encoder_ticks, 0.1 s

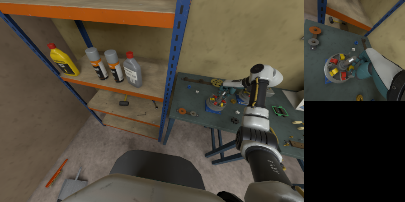R joints 47 29 70 54 -96 -49, 578 -371 101, -4 1 -100, 67 74 -2, 3, tips 15 34 124, 16 59 125, 6 44 67, -10 42 60, -22 40 54. Torso joints 360. Base. Head 9 51. Camera 82 7 604, 60 10 -79, 15 -99 -1
2578,2375,2846,2659,950,1494,3,15,34,124,16,59,125,6,44,67,-10,42,60,-22,40,54,360,0,0,2048,2148,2625

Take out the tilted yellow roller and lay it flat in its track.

2566,2383,2848,2683,966,1491,0,16,37,123,17,54,124,6,44,68,-10,42,60,-22,40,54,360,0,0,2048,2148,2625
